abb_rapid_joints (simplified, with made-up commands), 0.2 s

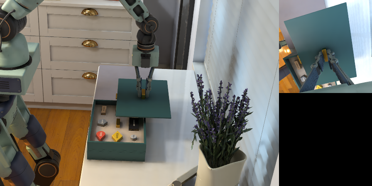R joints 10 39 20 107 -20 37 -69, 510 55 132, 1 1 -100, 100 2 1, 13. Torso joints 393. Base. Camera 466 -1461 1015, 2 86 -51, 100 1 5
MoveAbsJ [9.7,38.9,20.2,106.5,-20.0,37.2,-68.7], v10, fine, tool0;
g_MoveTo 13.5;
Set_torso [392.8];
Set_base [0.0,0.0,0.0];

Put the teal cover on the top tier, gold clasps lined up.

MoveAbsJ [14.4,36.0,20.3,112.1,-20.1,34.9,-72.0], v300, fine, tool0;
g_MoveTo 7.7;
